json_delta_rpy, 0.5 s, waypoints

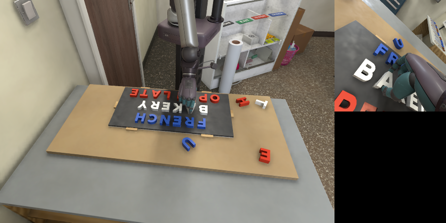R 424 247 54, 0 0 -100, 92 40 0, 23, tips 15 20 124, 16 71 125, 6 45 63, -10 42 56, -22 42 51. Base. Camera 1029 491 682, -60 -36 -71, -50 86 -2

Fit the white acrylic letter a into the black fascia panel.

{"arm": {"position": {"x": -0.5, "y": -1.5, "z": -4.9}, "rotation": {"roll": -0.1, "pitch": 0.1, "yaw": -1.2}, "grip": 0.08, "thumb": {"thumb_x": 0.8, "thumb_y": 12.8, "thumb_z": -2.5}, "index": {"index_x": 0.9, "index_y": -12.7, "index_z": -2.9}, "middle": {"middle_x": 0.0, "middle_y": 0.0, "middle_z": -0.1}, "ring": {"ring_x": -0.2, "ring_y": 0.2, "ring_z": -0.4}, "little": {"little_x": 0.6, "little_y": -0.4, "little_z": 0.0}}, "base": {"forward": 0.0, "left": 0.1, "turn_left": 0.0}}
